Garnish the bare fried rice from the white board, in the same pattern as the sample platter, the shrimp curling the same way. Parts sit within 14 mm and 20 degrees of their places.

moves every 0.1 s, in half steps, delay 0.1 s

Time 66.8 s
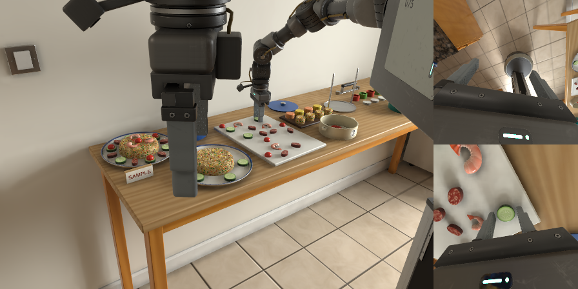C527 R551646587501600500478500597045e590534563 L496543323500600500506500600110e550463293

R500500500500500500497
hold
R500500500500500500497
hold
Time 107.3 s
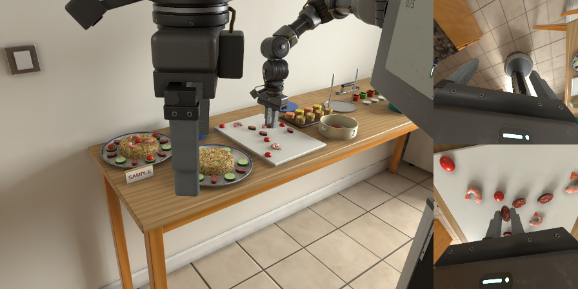C527 R555634542500600500436500577019e598527566 L496542323500600500506500600110e550463293

R439492418500508500500
R435496423500506500500
R431498427500506500500
R427502429498508500500
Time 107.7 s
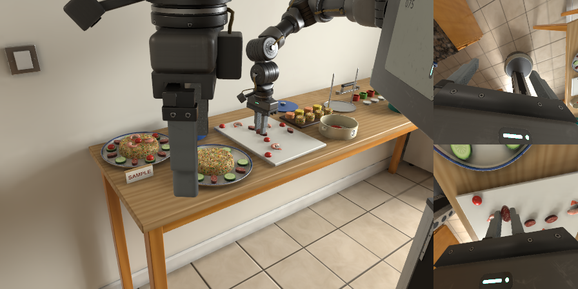C527 R543632525500600500440499580019e581530560 L496542323500600500506500600110e550463293

R425506435498508500500
R436508449500506500500
R450510462500506500500
R465512475500506500500
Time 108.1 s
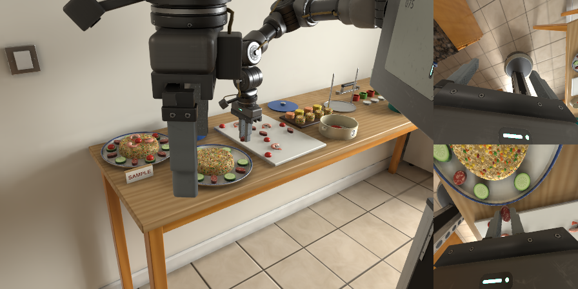C527 R528633512500600500445500583019e564533551 L496543322500600500506500600110e550463293

R479512487500504500500
R492508494
hold
hold
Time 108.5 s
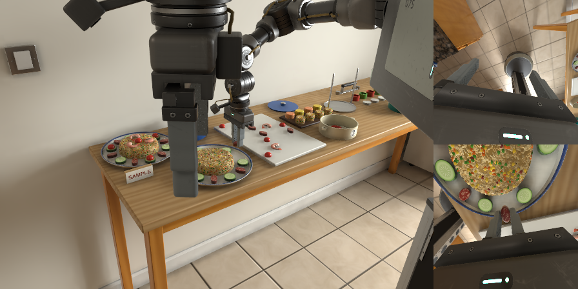C527 R523635508500600500447500585019e559535546 L496542323500600500506500600110e550463293

hold
R502524500
R502548500
R502556500500502500500e491526486
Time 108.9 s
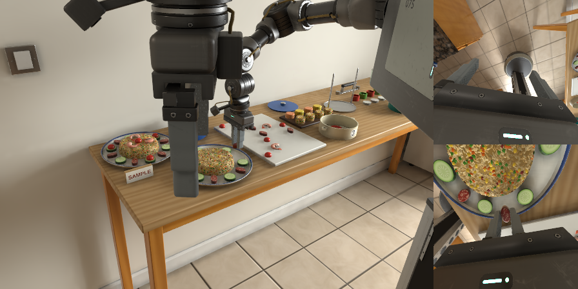C527 R523639508500600500447500585019e559536546 L496542322500600500506500600110e550463293

R498544500
R500528500
R502512500500500502507
hold
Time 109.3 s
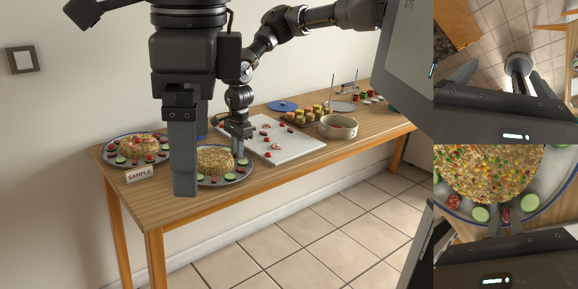C527 R523647508500600500448500585019e557541544 L496543323500600500506500600110e550463293

hold
hold
hold
hold
R498494500500498498500
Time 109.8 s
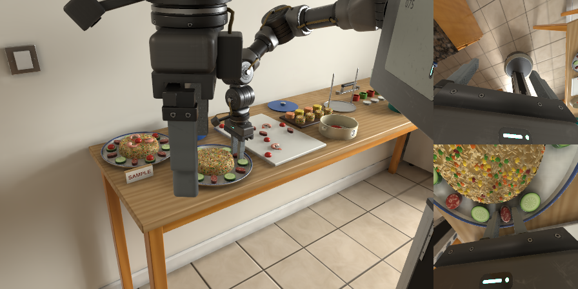C527 R523647508499600500448500585026e558541544 L496542323500600500506500600110e550463293

R498486502
R500474502
R504466504502502500500
R511462516500508500500
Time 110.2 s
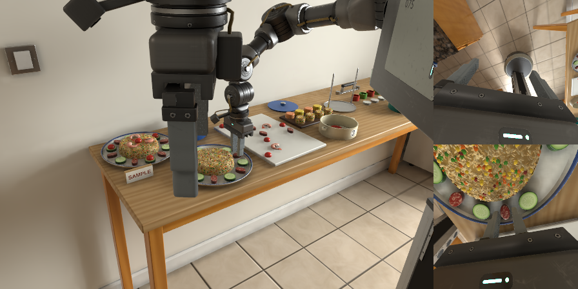C527 R523643508500600500447500585026e558540544 L496542323500600500506500600110e550463293

R519464529500516500503
R528470541500528500500
R532478545500536500500
R532484549500538500500
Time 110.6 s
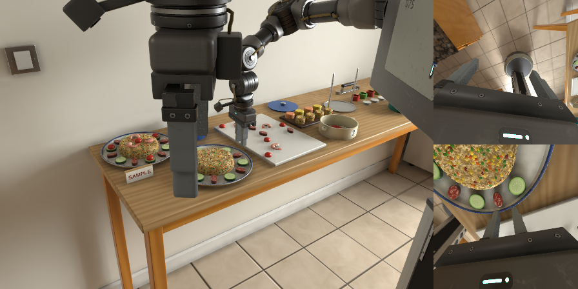C527 R527636515500600500460500592026e563535550 L496543322500600500506500600110e550463293

R532488549500538498500
R532490549500540498500
R534494549500540500500
R534496551500540500500
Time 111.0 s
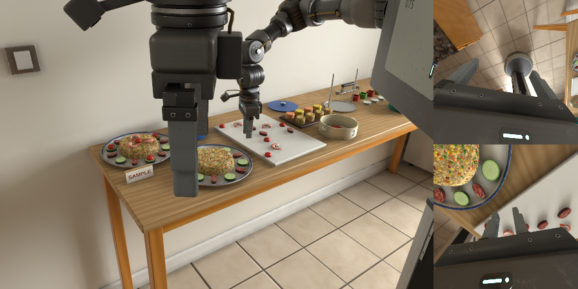C527 R534634525500600500488500599029e573533556 L496542323500600500506500600110e550463293

R534498551500540500500
R534498549500540500500
R534500549500538500500
R532502549502538500500
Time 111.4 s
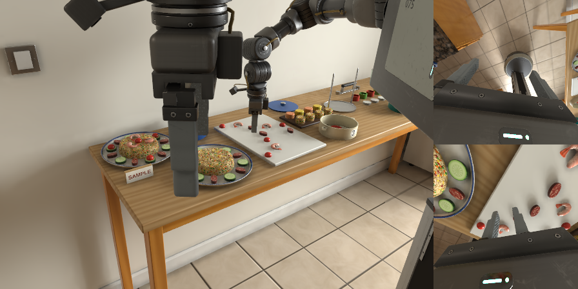C527 R541633535500600500516500599029e584532561 L496542323500600500506500600110e550463293

R532504549502540500500
R532506549500540500500
R532508547500538500500
R528510539500538500500
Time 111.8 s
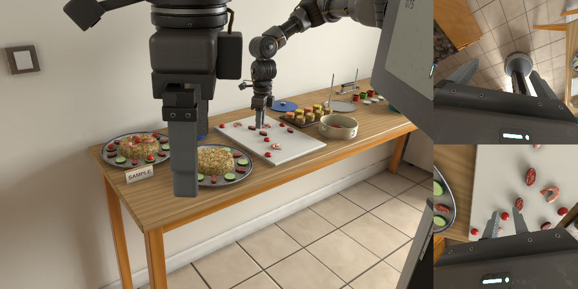C527 R547634545500600500544500590029e593530564 L496542322500600500506500600110e550463293

R519510529500538500500
R513510520500532500500
R506508510500522500500
R502504504500512500500
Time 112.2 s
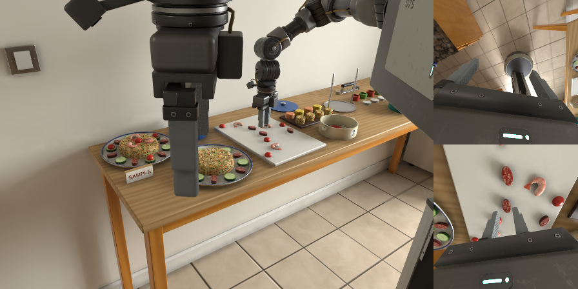C527 R552637551501600500564500577029e598530565 L496542323500600500506500600110e550463293

hold
hold
R502520502502500500500
R500538502502500502500e482510495
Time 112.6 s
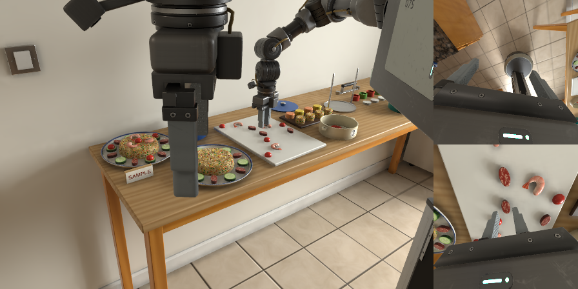C527 R552637551500600500567500574029e598530565 L496542323500600500506500600110e550463293

R500544500
R498536500500500502497
R502524500500500500496
R500512500
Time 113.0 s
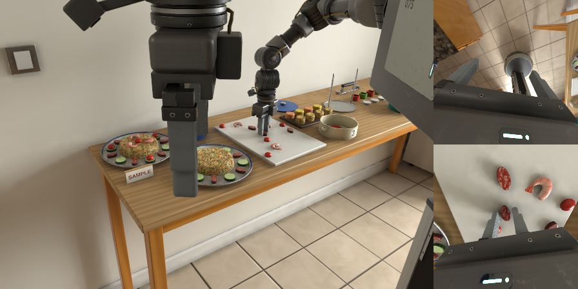C527 R552646551500600501567500574025e595533564 L496543323500600500506500600110e550463293

R500502500500500500497
hold
R500500500500500500497
R500500500
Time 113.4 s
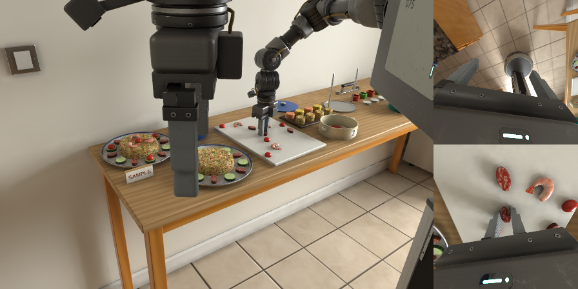C527 R552646551500600501567500574021e594534564 L496542323500600500506500600110e550463293

hold
R500500500500500500497
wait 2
R500488500
R498476496498500500500
R490462488498494500500
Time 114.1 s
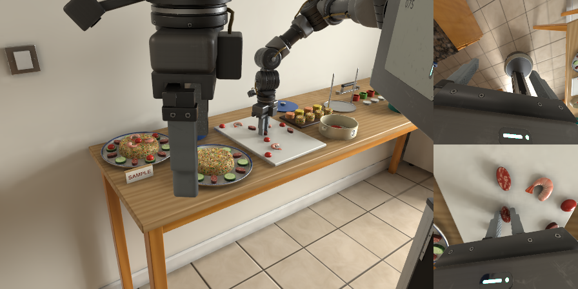C527 R552645551500600500567500574019e594533564 L496542323500600500506500600110e550463293

R477458475500486500500
R456460456500476500500
R435468439500468500500
R425476427500464500500
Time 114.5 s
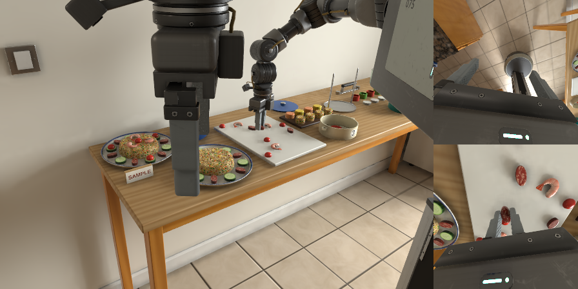C527 R545637545499600500557501582019e593531564 L496542323500600500506500600110e550463293

R423484425500464498500
R423488427500466498500
R425490427500466500500
R425492425500464500500e412502449
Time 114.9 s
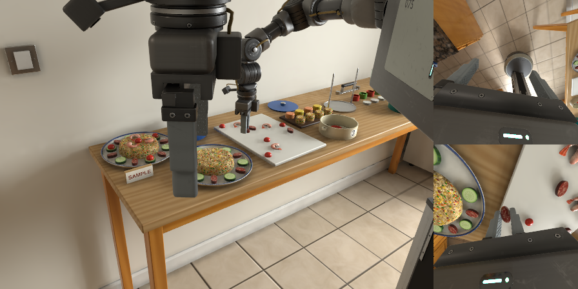C527 R529633530500600500535500594019e576533558 L496543323500600500506500600110e550463293

R425494425500464500500
R425494425500464502500
R425496425500464502500
R425498425500464500500
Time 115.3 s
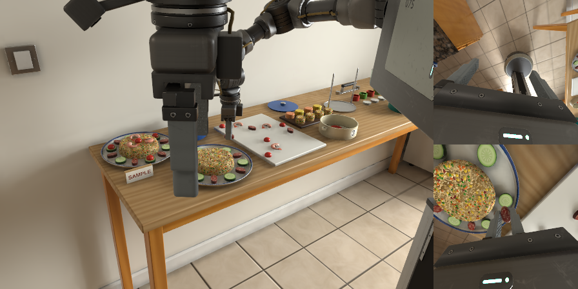C527 R513632514500600500509500600019e559534547 L496543323500600500506500600110e550463293

R425500427500464500500
R425502427500466500500
R425502425500466500500
R427504427500464502500
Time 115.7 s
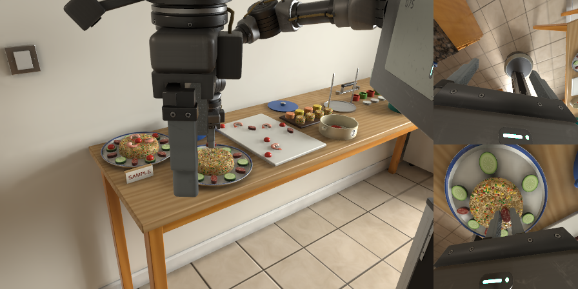C527 R498632499501600500484500599019e543535531 L496542323500600500506500600110e550463293

R429504431500464502500
R440506440500464502500
R450508452500466500500
R469510469500472500500
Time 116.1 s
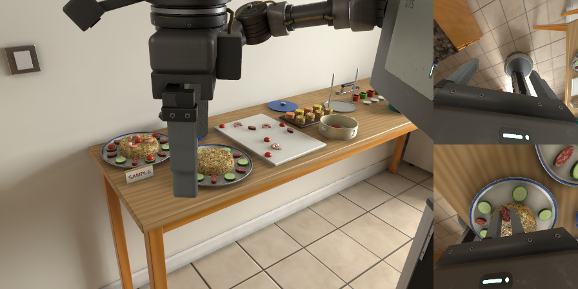C527 R484634485500600500459500591019e532536513 L496543322500600500506500600110e550463293

R481510483500480502500
R492506494500490502500
R498502498
hold
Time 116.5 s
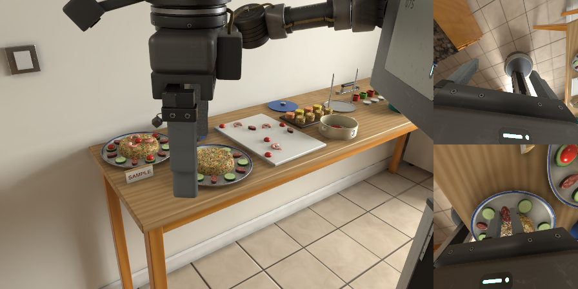C527 R480635482500600500448500585019e529537505 L496542322500600500506500600110e550463293

hold
R500500500
R500514500
R502538500500498500500
R502554498
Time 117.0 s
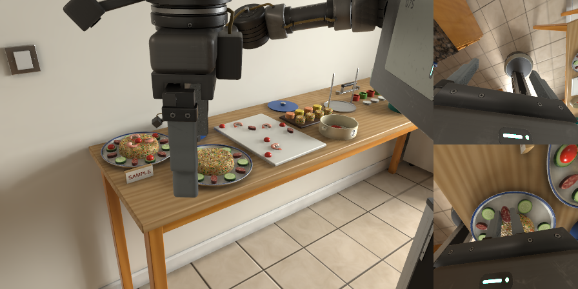C527 R480636482500600500448500585019e529537504 L496542322500600500506500600110e550463293

R500552498
R500536500
R500520500
R500506500500500500507
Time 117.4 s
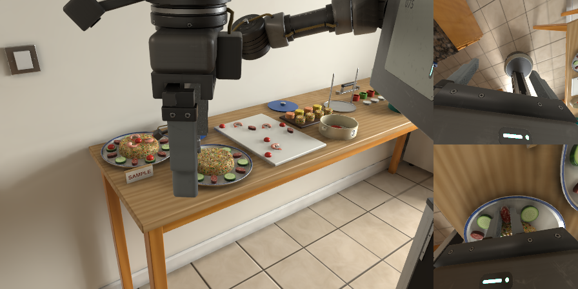C527 R480646482500600500447500585019e529544500 L496543323500600500506500600110e550463293

hold
hold
hold
hold
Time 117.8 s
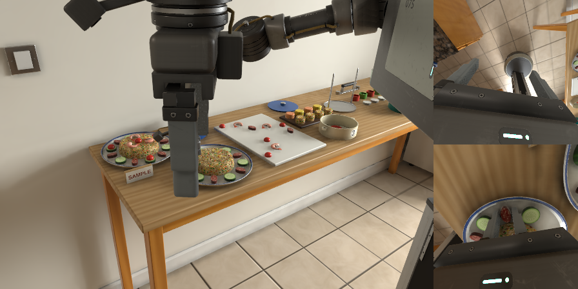C527 R480647482500600500447500585026e529545499 L496542323500600500506500600110e550463293

hold
R502488500
R502474502502502500500
R504454504502508500500
R508438506500516500503
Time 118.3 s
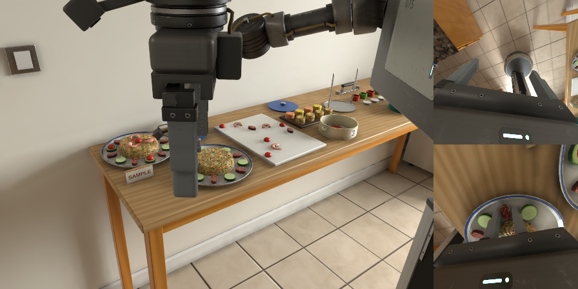C527 R480644482500600501448500586026e529543501 L496542323500600500506500600110e550463293

R527426519500528500500
R545422534500536500500e525448585
R564434549500538500500e542454598
R574450559500538500500
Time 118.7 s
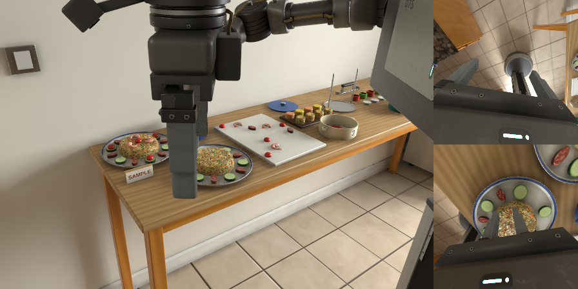C527 R487628487499600501467499594029e532534513 L496543322500600500506500600110e550463293

R583466563498540500500
R585476565498540498500
R585486565500540498500
R587492567500540498500
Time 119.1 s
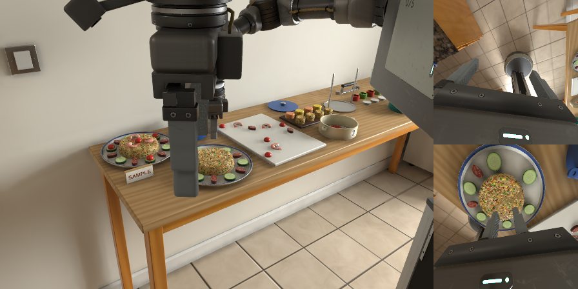C527 R504622500499600500495500600029e544529534 L496542323500600500506500600110e550463293

R587498567500538498500
R587502567500538498500
R587506567500540500500
R587508565500540500500
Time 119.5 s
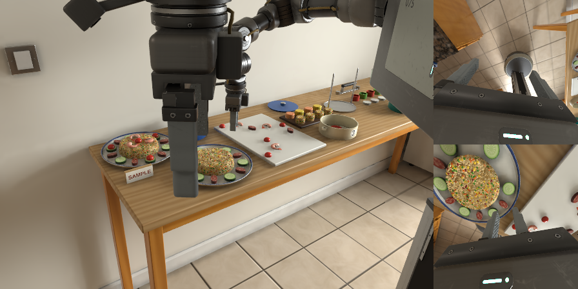C527 R522621513500600500523500597029e560529549 L496542323500600500506500600110e550463293

R585510565500538500500
R585512565500538500500
R587514567500540500500
R585516565500540500500
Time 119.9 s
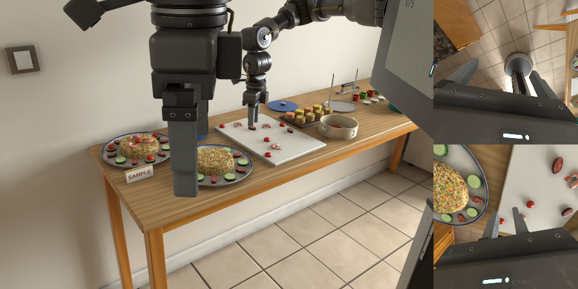C527 R540624527499600501549500587029e580529560 L496542323500600500506500600110e550463293

R585518565500538498500
R585520565500538498500
R583522565500540500500
R583524565500540500500
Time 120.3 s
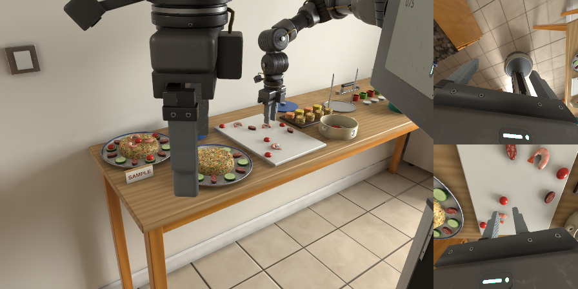C527 R557628540500600501572499570029e599527566 L496542323500600500506500600110e550463293

R581526563500538500500
R578528561500538500500
R566526551500538502500
R554522540500538502500
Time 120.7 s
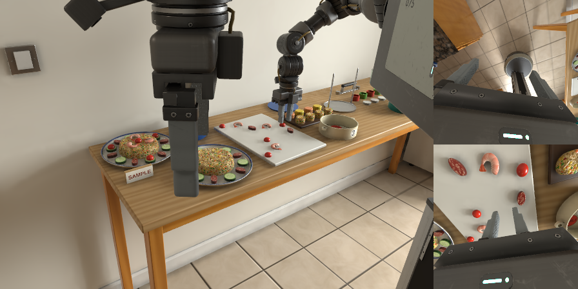C527 R574633553500600500588500547029e616523568 L496542323500600500506500600110e550463293

R535518527500532500500
R521514515500522500500
R508508508500512500500
hold
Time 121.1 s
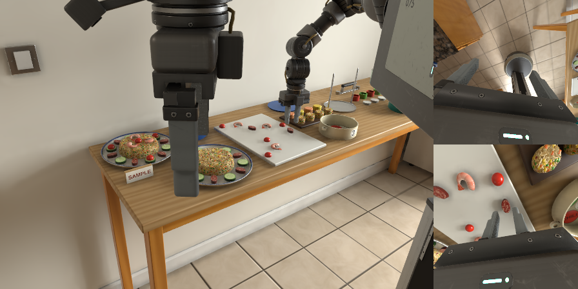C527 R581637558500600500596500528029e621522568 L496542323500600500506500600110e550463293

hold
R500500498
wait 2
R498518500500498500500
R498536502500496500500
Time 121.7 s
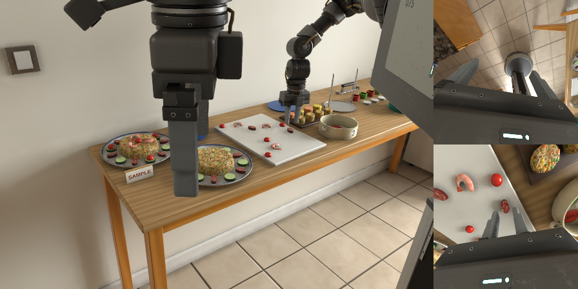C527 R580637558500600500596500527029e621522568 L496542323500600500506500600110e550463293

R498544502500496498500
R498538502500498500497
R500524500
R502510500500500500496
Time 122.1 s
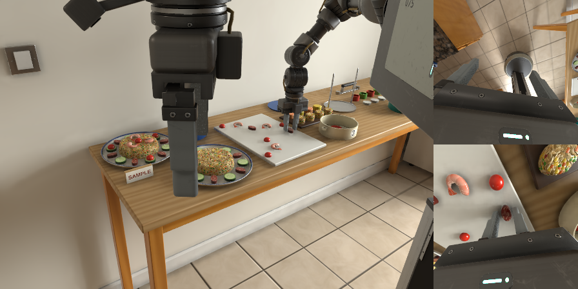C527 R580646559500600500596500529026e616525567 L496542323500600500506500600110e550463293

R502502500500500500497
hold
R500500498500500500497
hold
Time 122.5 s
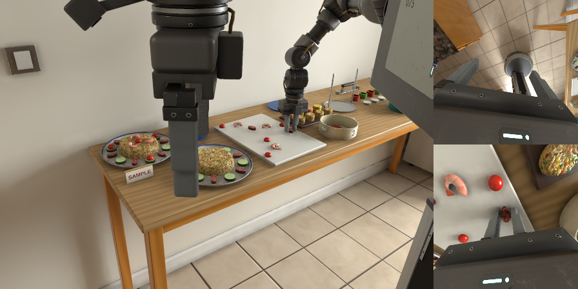C527 R580646559500600500596500529021e615526567 L496542322500600500506500600110e550463293

R500500500500500500497
R500500500
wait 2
R500490500
R498476498
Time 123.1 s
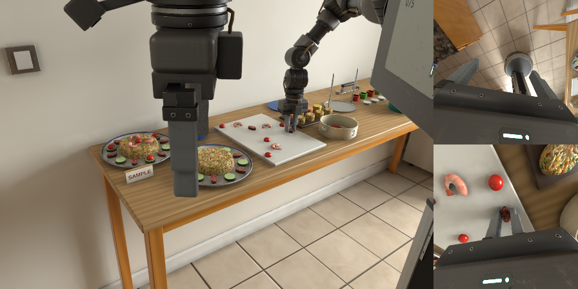C527 R580646558500600500596500529019e615526567 L496542323500600500506500600110e550463293

R488462494
R469454485500502500500
R443458472500506500500
R420468461500508500500
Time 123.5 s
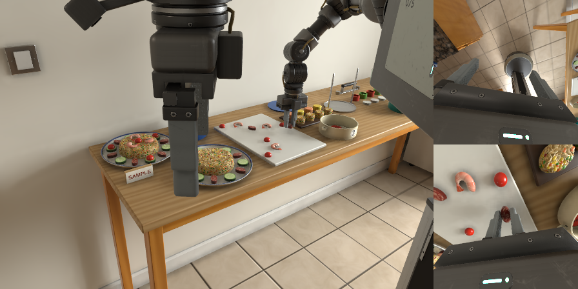C527 R577639557500600500596500529019e617524568 L496542323500600500506500600110e550463293

R408478456500508500500
R404484452500508500500e416518491
R404488452500508498500
R404488454500508500500
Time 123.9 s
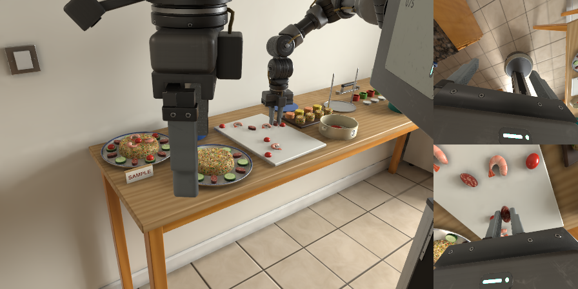C527 R560634548500600500597500523019e605527567 L496543323500600500506500600110e550463293

R408492454500508500500
R406496452500508500500
R404498452500508500500
R404500452500508500500
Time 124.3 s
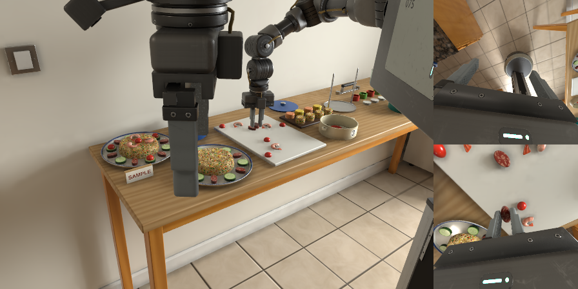C527 R540632539500600500598500518019e586531562 L496542323500600500506500600110e550463293

R404500452500508500500e408508454
R406502452500508500500
R408502454502508502500
R412506455500508500500
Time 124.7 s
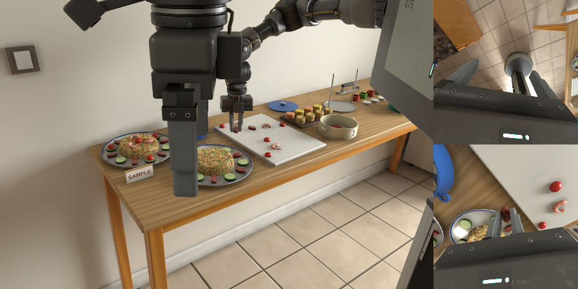C527 R520633529500600500599500512019e567533553 L496542323500600500506500600110e550463293

R424508463500510500500
R441510470500508500500
R461512482500506502500
R478510489500504502500
